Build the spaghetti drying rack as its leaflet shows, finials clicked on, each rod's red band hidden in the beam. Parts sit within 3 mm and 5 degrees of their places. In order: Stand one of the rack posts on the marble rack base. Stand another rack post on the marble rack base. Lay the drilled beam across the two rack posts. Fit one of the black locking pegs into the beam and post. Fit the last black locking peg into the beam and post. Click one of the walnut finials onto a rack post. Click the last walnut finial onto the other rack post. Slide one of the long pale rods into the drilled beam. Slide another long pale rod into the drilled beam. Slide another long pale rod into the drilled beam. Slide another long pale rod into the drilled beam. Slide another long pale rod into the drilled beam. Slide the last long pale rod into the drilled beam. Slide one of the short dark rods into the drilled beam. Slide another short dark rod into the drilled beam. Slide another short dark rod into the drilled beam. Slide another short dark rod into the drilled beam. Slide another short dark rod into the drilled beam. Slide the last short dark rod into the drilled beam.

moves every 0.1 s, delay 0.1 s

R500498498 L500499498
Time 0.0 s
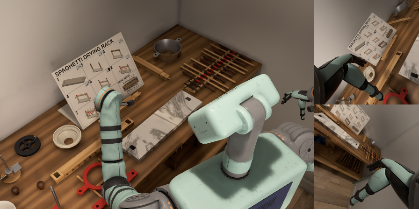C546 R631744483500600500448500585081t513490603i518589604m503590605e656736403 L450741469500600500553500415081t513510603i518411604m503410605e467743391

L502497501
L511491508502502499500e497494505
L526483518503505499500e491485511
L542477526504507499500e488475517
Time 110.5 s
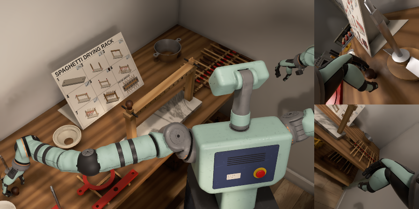C546 R639760549500600500437500578021t512523605i518556606m504556606e696714471 L360803428500600500564500577045t513489604i518432605m504432605e443743417

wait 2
Lt501493500i500506500m500506500
Lt500490501i501504501m499505502
Lt501484499i502510499m499510498
Lt501484497i501510498m500510497
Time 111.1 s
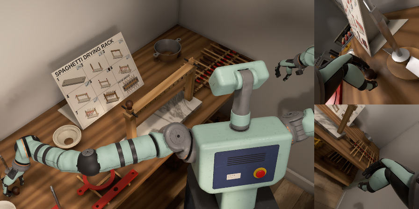C546 R639760549500600500437500578021t512523605i518556606m504556606e696714471 L360803428500600501564500577033t513482605i518436606m503436607e443743417

Lt502484497i500510498m500509497
Lt502484496i499510497m501509496
Lt501485496m501509496
Lt499484496
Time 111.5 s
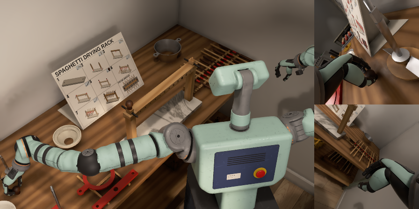C546 R639760549500600500437500578021t512523605i518556606m504556606e696714471 L360803428500600501564500577021t515476605i519442605m503443604e443743417

Li499508498
Lm500508497
Lt499483495
hold
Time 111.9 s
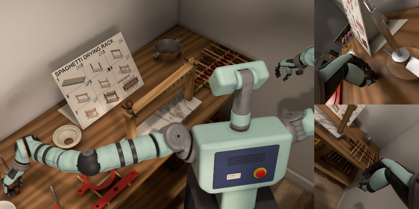C546 R639760549500600500437500578021t512523605i518556606m504556606e696714471 L360803428500600501564500577021t514476605i519442604m503443604e443743417

L501497499
L501488499
L501476500
L504463505e503491495
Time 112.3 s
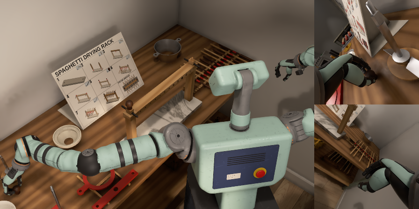C546 R639760549500600500437500578021t512523605i518556606m504556606e696714471 L360800428500600501564499577020t513476605i519443604m503443604e444741416

L509455513e503490495
L515450521e502489497
L520448527e501488500
L524449530499503500500e500490501
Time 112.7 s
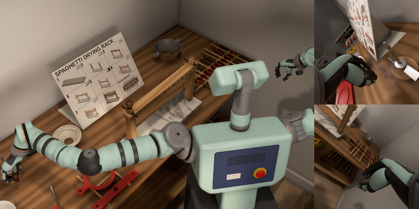C546 R639760549500600500437500578021t512523605i518556606m504556606e696714471 L365780435500600501564500576020t513476605i519443604m503443604e445736414

L527451532499507499500
L531455533500513499500
L534460533500520499500
L537464532500524499500e503501494
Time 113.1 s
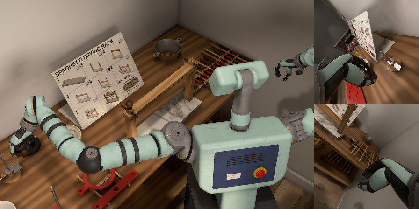C546 R639760549500600500437500578021t512523605i518556606m504556606e696714471 L376760450499600500575500566020t513476605i519443604m503443604e446733412

L540468532500526499500e502502495
L543473532500527499500e502500496
L546476532500527499500e501499498
L550480533500527499500e500499500
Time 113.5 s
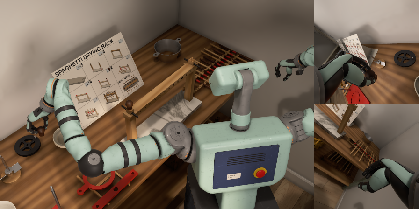C546 R639760549500600500437500578021t512523605i518556606m504556606e696714471 L394748464499600500595501532020t513476605i519443604m503443604e447734410

L553483533500528499500e499498502
L555487532500528499500e498498505
L556489532500528498500e496497508
L556491531500529498500e495497512
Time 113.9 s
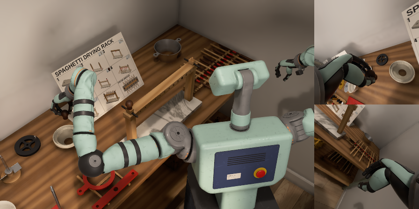C546 R639760549500600500437500578021t512523605i518556606m504556606e696714471 L417742479499600500600501491020t513476605i519443604m503443604e447733412

L556492531500529498500e494495515
L557493531500528498500e492495520
L557493531500529498500e492492524
L557494530501529499500e493490527
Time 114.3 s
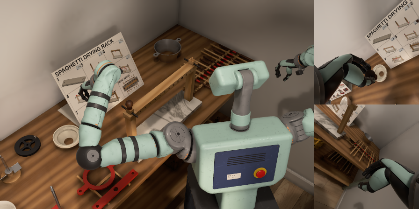C546 R639760549500600500437500578021t512523605i518556606m504556606e696714471 L441739493499600499587500450020t513476605i519443604m503443604e444730420

L557495530501529499500e494488529
L558494530500529499500e496483533
L557494531500528498500
L557493532500526498500
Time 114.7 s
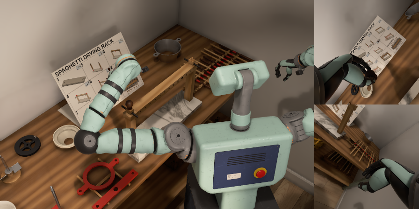C546 R639760549500600500437500578021t512523605i518556606m504556606e696714471 L465737507499600499558500419020t512476605i519443604m503443604e442723434

L556492532501522499500
L556492532501514499500
L556491532
L556490533501502499500e524469554
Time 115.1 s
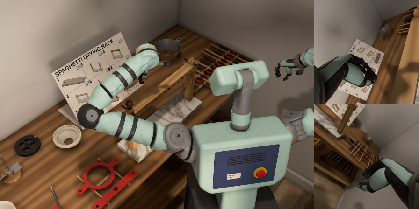C546 R639760549500600500437500578021t512523605i518556606m504556606e696714471 L489734522499600499535499406020t512476605i519443604m503443604e446711456

L555489533
L554488533
L554489534
L553490535
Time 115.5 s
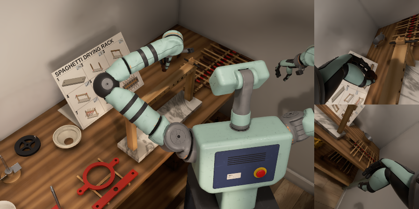C546 R640760549500600500437500578021t512523605i518556606m504556606e696714471 L512730537499600498534499406020t512476605i519443604m503443604e461699478

L550490534
L543493529
L534497523
L523501515
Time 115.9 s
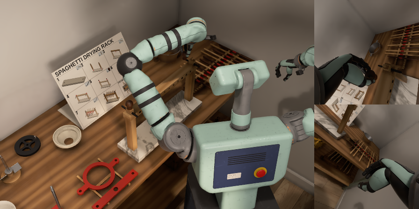C546 R640760549500600500437500578021t512523605i518556606m504556606e696714470 L533727552499600498534499406020t512476605i519443604m503443604e479695492

L513504508
L505503503
hold
hold
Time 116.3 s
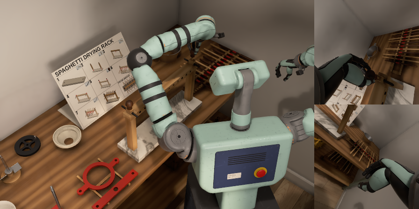C546 R640760549500600500437500578021t512523605i518556606m504556606e696714470 L538729556500600499534499406020t512476605i519443604m503443604e482695494

hold
L500499499
hold
L499503500
L499506500
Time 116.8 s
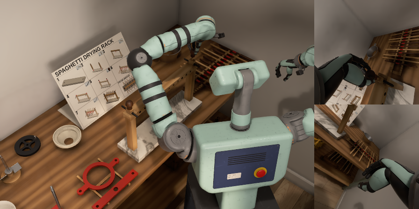C546 R640760549500600500437500578021t512523605i518556606m504556606e696714470 L538729556500600500534500406020t512476605i519443604m503443604e482696495

L499507499
L499506499
L499504499
L499503498
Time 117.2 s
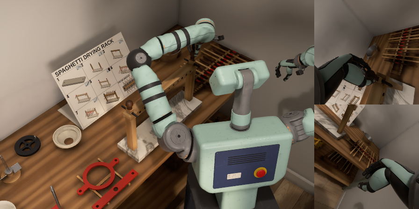C546 R640760549500600500437500578021t512523605i518556606m504556606e696714470 L538732556500600500534500406020t512476605i519443604m503443604e481697496

hold
hold
hold
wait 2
L498499498
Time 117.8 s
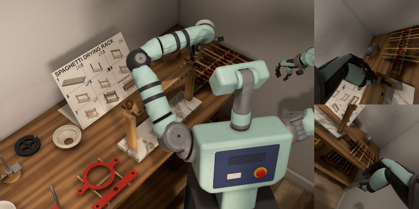C546 R640760549500600500437500578021t512523605i518556606m504556606e696714470 L538733556500600500534500406020t512476605i519443604m502443604e481697496

hold
hold
hold
Lt500491498i500504499m500504498
Lt500499500i500501500m500501500
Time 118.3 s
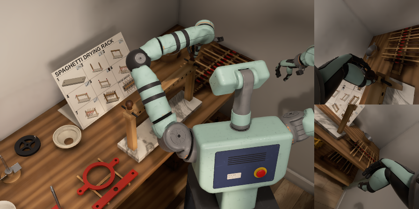C546 R640760549500600500437500578021t512523605i518556606m504556606e696714470 L538733556500600500534500406021t512476605i520443604m502443604e481697495

Lt500501500i500499500m500499500
Lt500501500i500498500m500498500
Lt500502500i500498500m500498500
Lt500503500i500497500m500497500
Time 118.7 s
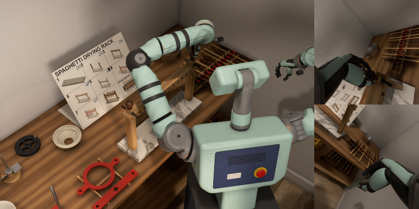C546 R640760549500600500437500578021t512523605i518556606m504556606e696714470 L538733556500600500534500406025t512478605i520441605m502440604e481697495

Lt500507499i499494500m501495500
L499498498i499495501m501496501
Lt500504499i499498501m501498501
Lt500501500i499501501m500501501
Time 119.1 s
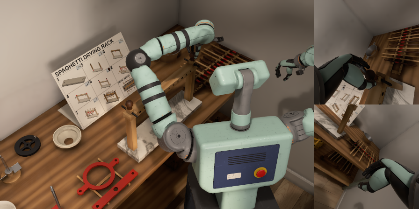C546 R640760549500600500437500578021t512523605i518556606m504556606e696714470 L538733556500600500534500406036t512484604i519436605m503436605e481697495

Li499502500
Lm500501500
L499494498
L499485498
L500483494
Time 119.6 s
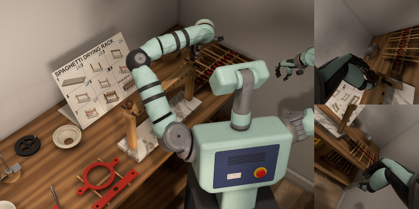C546 R640760549500600500437500578021t512523605i518556606m504556606e696714470 L538731556500600499534499406034t512484605i518437605m503437605e481696495

L503488486
L504496485
L502503491
L500507496500500499500
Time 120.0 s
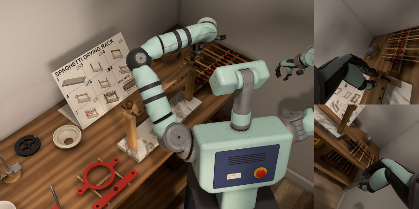C546 R640760549500600500437500578021t512523605i518556606m504556606e696714470 L539729551500600500534500406034t512484605i518437605m503437605e482694493

L499507498
L499507498
L499509499
L499509500
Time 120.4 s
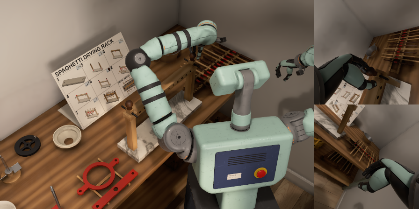C546 R640760549500600500437500578021t512523605i518556606m504556606e696714471 L539730551500600502534501406034t512484605i518437605m503437605e481694493

L499509500
Lm501500501
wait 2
R492502504500495500500t500502500i500498500m500498500 L499498499498500500500
R485507510500490501500 L499488499499500500500m500499502
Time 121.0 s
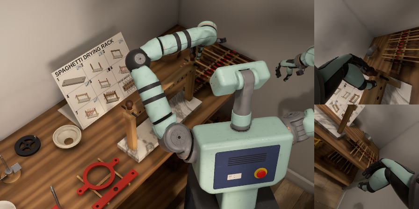C546 R639760549500600500436500577020t512523605i518556606m504556606e696715473 L539730551500600502534502406034t512484605i518437605m504437605e481694493

R477513516501484502500 L499479499500500499500m500500501
R470517518502479502500 L498476496m499500500
R465519519502476502500 L489483490501503500500
R463520522501475503500 L478493484501507500500m500500499
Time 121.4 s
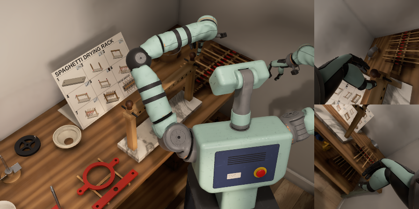C546 R628767557497600500418497557017t512525605i518554606m504554606e696728492 L539723550501600502533501406035t512484605i518437605m503437606e480692489

R462521523501475503500 L465497474499512500500
R462521523502475502500 L456497466499515500500
R463521523502475502500 L451499463499517500500
R465521522502476502500 L448503465499518500500
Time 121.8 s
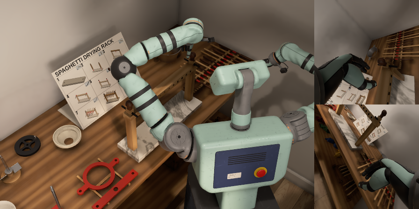C546 R612777567493600499403493522017t512525605i518554606m504554606e686746514 L523721539501600502515502401035t512484605i518437605m503437605e460700476

R469518519502479502500 L446510472498517501500
R474515516502483502500 L444515480498517501500
R482510512502487501500 L443517486499518501500
R489505507501492501500 L443518490499517501500
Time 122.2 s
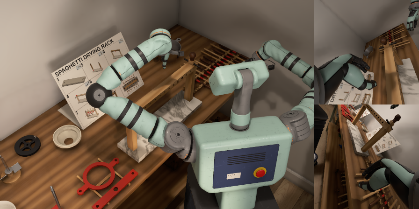C546 R599785575490599498401490491017t512525605i518554606m504554606e672755526 L500727528501600501488501401035t512484605i518437605m504437605e445714455

R495502502 L448516490499515500500
R500500500501499500500 L457513490499513501500
L470507491500509501500
L481504494500504501500
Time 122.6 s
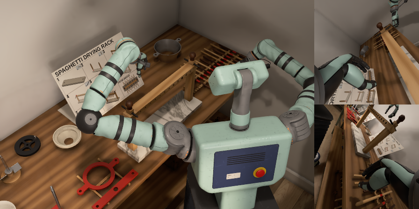C546 R597786577490599499402490486017t512525605i518554606m504554606e669756528 L478734523501600500467501406035t512484605i518437605m504437605e442720440

L491501496
hold
hold
hold
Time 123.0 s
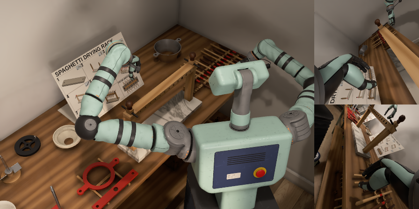C546 R597786577490599499402490486017t512525605i518554606m504554606e669756528 L475735522500600500465501406035t512484605i518437605m504437605e442721438

hold
hold
L502499500
hold
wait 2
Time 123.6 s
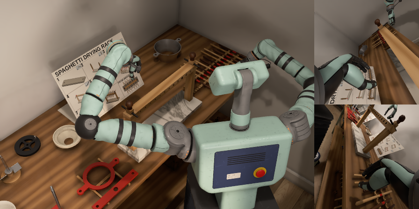C546 R597786577490599499402490486017t512525605i518554606m504554606e670756528 L475735523500600500465500406035t512484605i518437605m504437605e442721438

R500495498 L501495498
R500487498e495494499 L501487497e501489500
R501478498501500500500e492489497 L501479496e501477497
R501473497e490484495 L501473496501500500500e502472497
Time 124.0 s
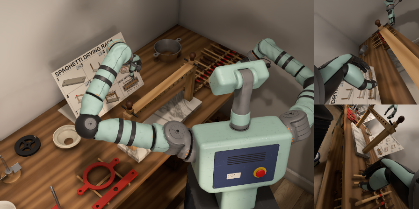C546 R597782577490599499402490486017t512525605i518554606m504554606e669753527 L475731522500600500465500406035t512484605i518437605m504437605e442716438

R501472497e489483497 L501472497e501474502
R500476499e489483497 L501475499e501478504
R500481501e490484497 L501480501e499482505
R500483501e490485497 L500483502e499484504
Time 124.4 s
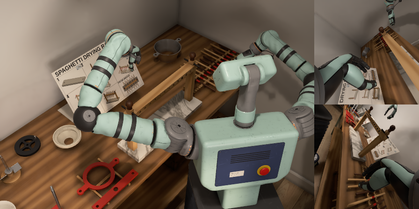C546 R597771576490599500402490486017t512525605i518554606m504554606e665745525 L475720521500600501465501406035t512484605i518437605m504437605e442706438

R500484500e490486497 L500484501e499485505
R501488499500500500500e489488496 L500488500499500500500e499486504
R501496499499500500500e491495498 L500495500e499492504
Re495500500
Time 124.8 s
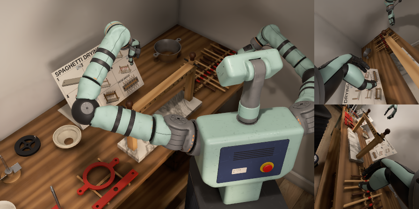C546 R597766577489599499402489486017t512525605i518554606m504554606e661740523 L475714522501600500465500406035t512484605i518437605m504437605e442700438

hold
L501498501
L501498499
hold
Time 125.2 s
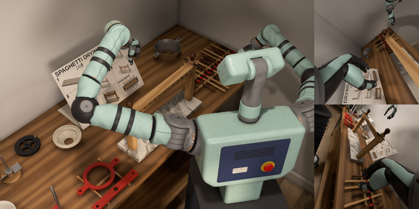C546 R597767577490599498402490486017t512525605i518554606m504554606e661740523 L475715523500600500465500406035t512484605i518437605m504437605e442700439

B500495506
B501487517
B502478529
B503469540
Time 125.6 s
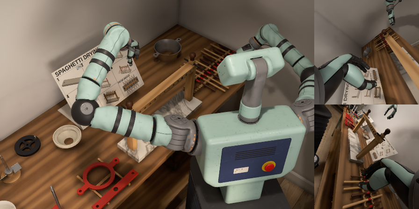C546 R594766578490600498402490482017t512525605i518554606m504554606e662740529 L474715519501600500469500405035t512484605i518437605m504437605e447700433

B504461550
B505454559
B506449566
B507445571
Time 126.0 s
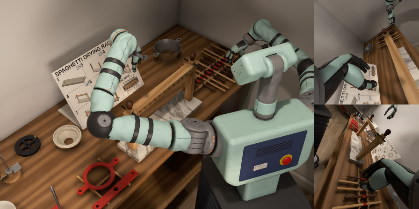C546 R589766584490599497405490469017t512525605i518554606m504554606e662740542 L479715510500600500482500402035t512484605i518437605m504437605e460700422

B508442575
B508441577
B508442576
B508444573
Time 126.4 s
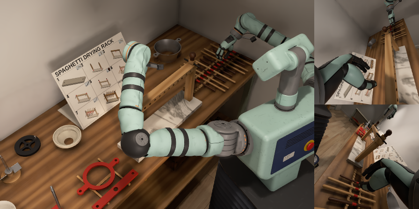C546 R576766593491599494416490446017t512525605i518554606m504554606e655740574 L488715493500600500507500400035t512484605i518437605m504437605e496700401

B507447569
B506452562
B505458554
B504465545
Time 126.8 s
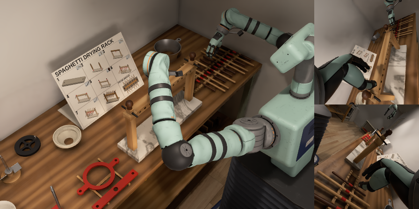C546 R564767597493599492429489431017t512525605i518554606m504554606e646740593 L498715482500600500527500404035t512484605i518437605m504437605e523700393

B502474534
B501483522
B501492510
hold
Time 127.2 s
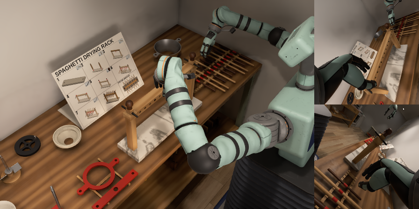C546 R559767599493599492435489424017t512525605i518554606m504554606e642740600 L503715478500600500536500407035t512484605i518437605m504437605e534700392

hold
hold
hold
hold
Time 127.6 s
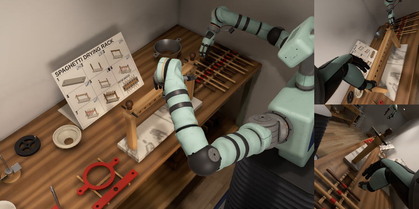C546 R558766598494599492436490424017t512525605i518554606m504554606e642740600 L502715477501600500536500407035t512484605i518437605m504437605e533700392

R502510500
R502524499
R502539498500501500500
R502550498
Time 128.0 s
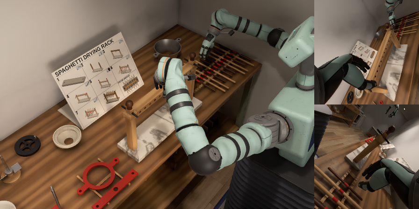C546 R558774598493599492435490424017t512525605i518554606m504554606e643746599 L503715477500600500536500407035t512484605i518437605m504437605e533700392

R503550499500501500500
R502544499
R502532500501501501500
R502519500
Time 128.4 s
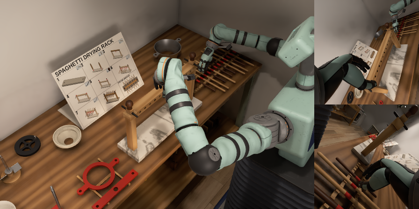C546 R559795598494599492434489425017t512525605i518554606m504554606e643756596 L503715477500600500536500407035t512484605i518437605m504437605e533700392

R501508499
R501502499
R501499499500500500500
hold
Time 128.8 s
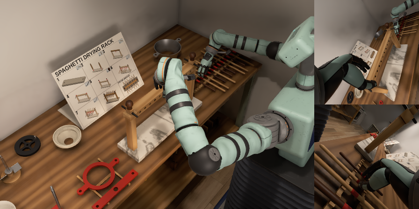C546 R559799598493599492434489426017t512525605i518554606m504554606e643757595 L503715477500600500536500407035t512484605i518437605m504437605e533700392

R501498500
hold
R501502500
R500508499
R499512499
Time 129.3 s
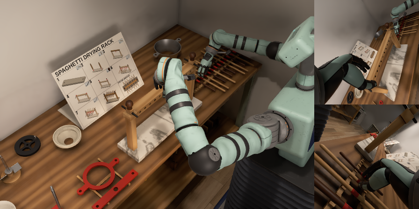C546 R559800598493599492434489426017t512525605i518554606m504554606e643758594 L503715477500600500536500407035t512484605i518437605m504437605e533700392

R500512499
R501508500
hold
hold
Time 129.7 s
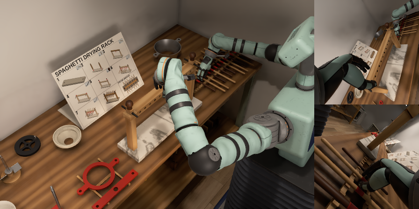C546 R558805598493599492434489426017t512525605i518554606m504554606e642760593 L502715477500600500536500407035t512484605i518437605m504437605e533700392

hold
R501499499
R501500499
hold
hold
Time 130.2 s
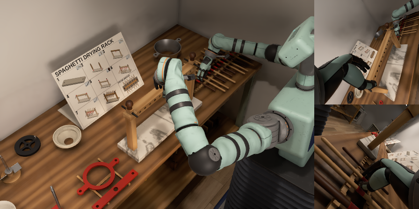C546 R558805598493599492434489426017t512525605i518554606m504554606e642760593 L503715477500600500536500407035t512484605i518437605m504437605e533700392

Rt500505500i500497500m500501500
Rm500497500
Rt501506499m499497500
Rt501507499i500497500
